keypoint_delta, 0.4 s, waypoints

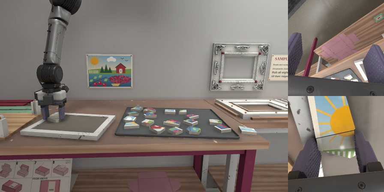R -369 255 765, 0 100 0, 100 0 5, 53. L -257 16 270, 0 100 0, -70 0 71, 94. Base. Camera 292, 0 21 98, 100 -1 0

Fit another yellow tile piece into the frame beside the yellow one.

R500500500484500500514500500 B500500500
